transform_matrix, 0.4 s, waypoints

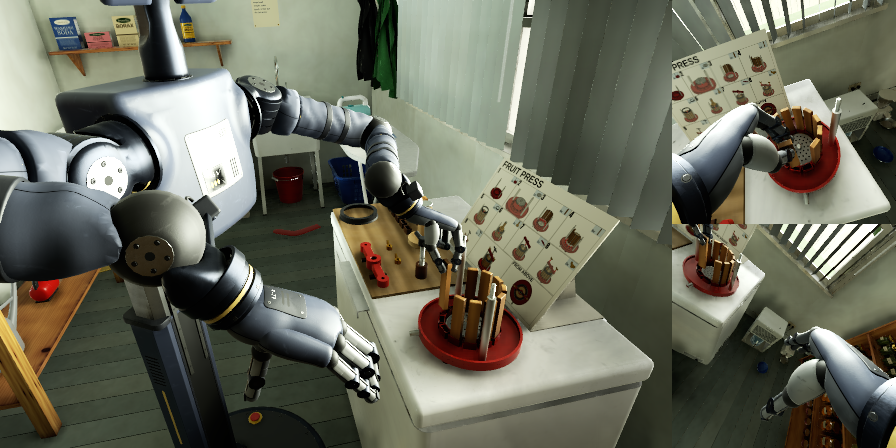R 430 -311 325, 0 0 -100, 87 50 0, 96, tips 15 -12 123, 21 106 124, 4 106 125, -13 107 122, -28 104 102. L 522 151 194, 23 -29 -93, -80 -60 -1, 5, tips 15 -37 124, 23 -57 125, 7 -57 125, -10 -43 56, -22 -41 51. Base. Camera 579 -576 667, -33 82 -46, 93 35 -5
right matrix: -0.496 0.868 -0.004 0.430 0.868 0.496 -0.001 -0.311 0.001 -0.005 -1.000 0.325; gripper: 0.096; thumb: 0.015 -0.012 0.123; index: 0.021 0.106 0.124; middle: 0.004 0.106 0.125; ring: -0.013 0.107 0.122; little: -0.028 0.104 0.102
left matrix: 0.548 -0.803 0.233 0.522 -0.748 -0.595 -0.292 0.151 0.373 -0.015 -0.928 0.194; gripper: 0.005; thumb: 0.015 -0.037 0.124; index: 0.023 -0.057 0.125; middle: 0.007 -0.057 0.125; ring: -0.010 -0.043 0.056; little: -0.022 -0.041 0.051
base: 0.000 0.000 0.000

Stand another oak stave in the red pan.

right matrix: -0.496 0.868 -0.004 0.430 0.868 0.496 -0.001 -0.311 0.002 -0.004 -1.000 0.326
left matrix: 0.547 -0.803 0.236 0.531 -0.748 -0.595 -0.293 0.132 0.376 -0.016 -0.926 0.168; gripper: 0.000; thumb: 0.017 -0.052 0.119; index: 0.022 -0.049 0.122; middle: 0.006 -0.049 0.122; ring: -0.010 -0.044 0.055; little: -0.021 -0.041 0.051
